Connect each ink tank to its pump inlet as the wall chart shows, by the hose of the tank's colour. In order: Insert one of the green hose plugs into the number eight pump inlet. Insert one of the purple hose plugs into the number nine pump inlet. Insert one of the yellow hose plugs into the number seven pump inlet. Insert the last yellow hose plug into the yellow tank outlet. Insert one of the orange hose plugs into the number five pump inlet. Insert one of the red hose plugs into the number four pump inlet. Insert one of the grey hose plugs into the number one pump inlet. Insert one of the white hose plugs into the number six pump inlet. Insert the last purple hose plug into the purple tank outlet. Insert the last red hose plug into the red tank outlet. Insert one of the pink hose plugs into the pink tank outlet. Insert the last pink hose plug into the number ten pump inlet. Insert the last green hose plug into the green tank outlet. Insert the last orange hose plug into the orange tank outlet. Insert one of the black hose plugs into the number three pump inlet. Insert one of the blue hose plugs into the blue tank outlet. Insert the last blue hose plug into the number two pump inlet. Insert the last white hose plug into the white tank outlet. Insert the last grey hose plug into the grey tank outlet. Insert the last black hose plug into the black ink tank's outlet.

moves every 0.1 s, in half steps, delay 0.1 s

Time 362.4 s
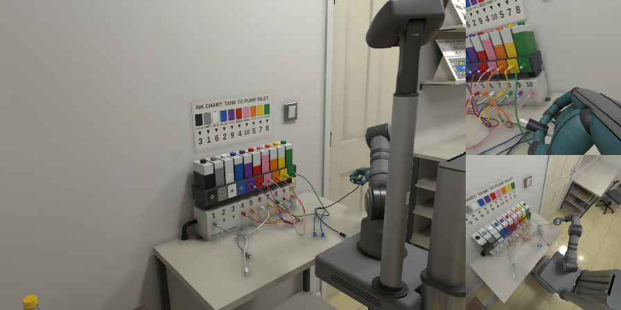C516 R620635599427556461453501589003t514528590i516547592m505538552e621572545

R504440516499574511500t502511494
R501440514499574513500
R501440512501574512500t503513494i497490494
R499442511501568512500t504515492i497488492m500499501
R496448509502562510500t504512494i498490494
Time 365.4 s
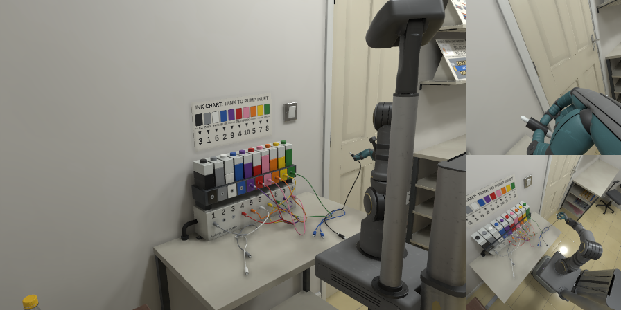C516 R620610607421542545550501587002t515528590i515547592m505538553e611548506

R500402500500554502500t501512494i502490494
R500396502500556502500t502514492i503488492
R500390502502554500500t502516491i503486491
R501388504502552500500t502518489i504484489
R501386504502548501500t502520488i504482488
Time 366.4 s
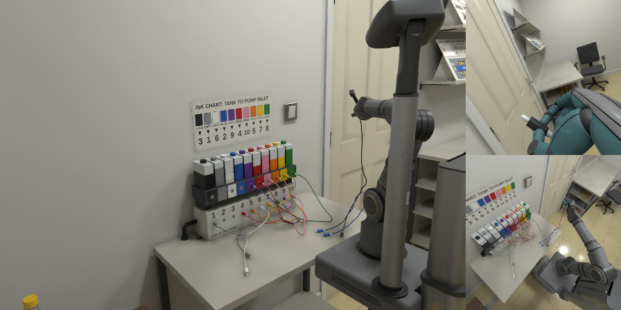C516 R622561608473539588596500529001t515529590i515547592m505538553e613550481

R499394504504520499500
R499406504504514499500
R501424504502508500500
R500440502502504500500
R500464502
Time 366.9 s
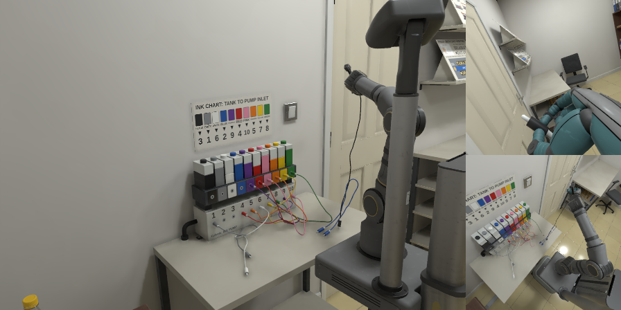C516 R623538609487538592599500514001t515529590i515547592m505538553e611548488

hold
Rt502518489i504483488m500501499
Rt501513492i503487492
Rt500510495i502490495
hold
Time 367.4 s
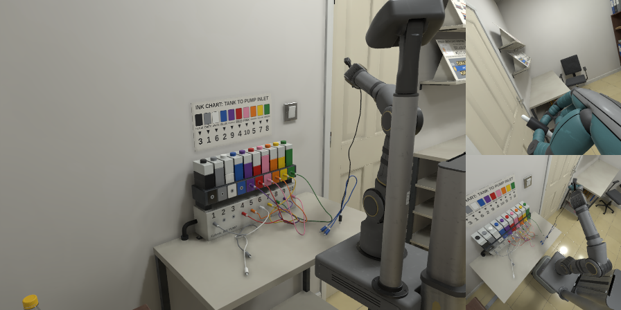C516 R623534609487537592599500514002t515529590i515547592m505538552e611548489

Ri502490494
R499500504
hold
hold
hold
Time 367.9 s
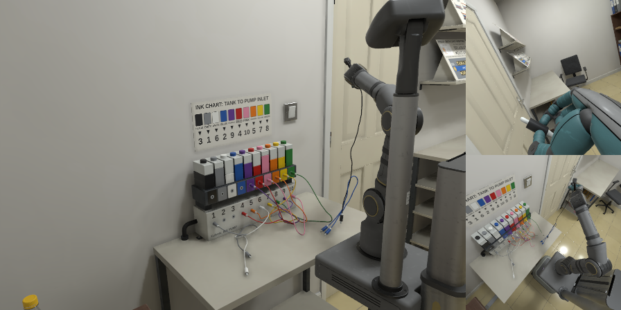C516 R623534609487537592599500514003t514528590i516547592m505539552e611548489

hold
hold
hold
hold
hold
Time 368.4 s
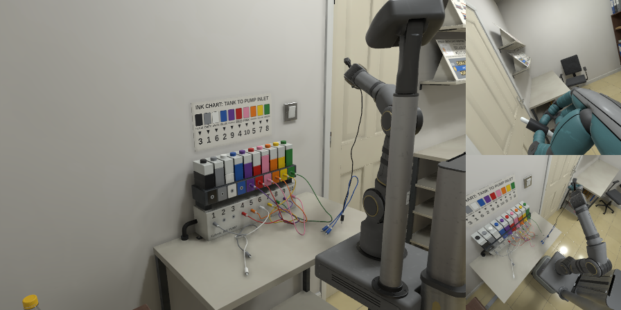C516 R623534609487537592599500514003t514528590i516547592m505539552e611548489

hold
hold
hold
hold
hold
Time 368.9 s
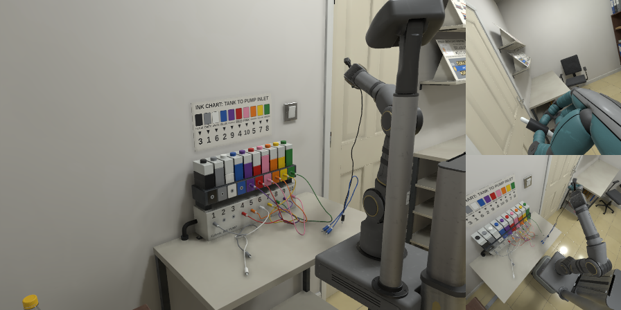C516 R623534609487537592599500514003t514528590i516547592m505539552e611548489

hold
hold
hold
hold
hold
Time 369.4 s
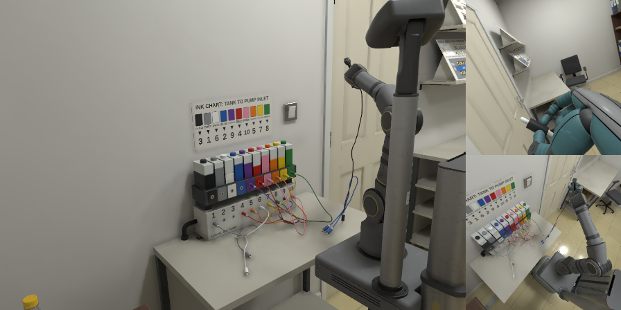C516 R623534609487537592599500514003t514528590i516547592m505539552e611548489

hold
hold
R499480502504500501500
R495460503509500502500t502511494m500499501
R493434504515498502500
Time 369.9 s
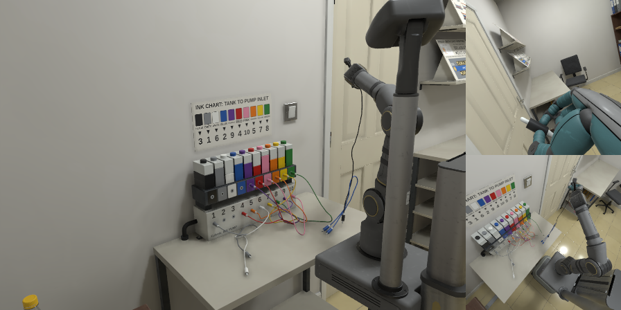C516 R623533609487536592599500514003t514528590i516547592m505539552e611548489

R489418505517498504500
R489404505521498503500t503513493i502489493
R489400505521498503500t503515491i503487491
R489400505523496502500t503517490i503485490
R489402505521496503500t503519488i504483488
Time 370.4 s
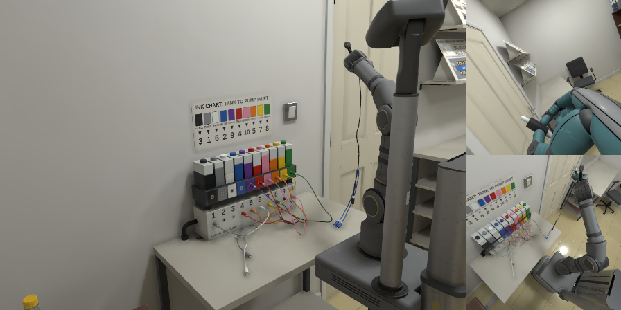C516 R621514610485523596599500515002t515528590i515547592m505538553e609548495

R489408505521496503500t503521487i504482487
R489416505519498503500t503522486i505481486
R491432504517498502500
R493448504513498501500
R497470503
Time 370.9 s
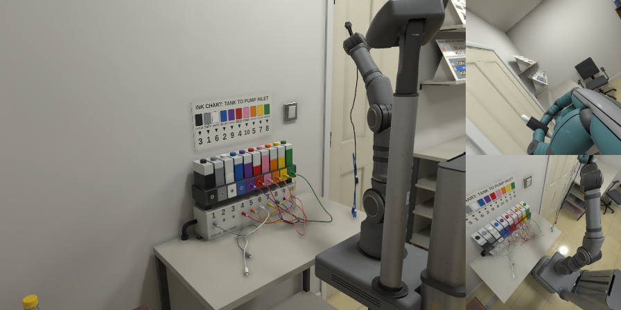C516 R618495611483510598598501517002t515529590i515547592m505538553e606548505

hold
Rt502520487i504482487
Rt502516490i504485490m500501499
Rt501512494i502489494
Rt501510495i502490495
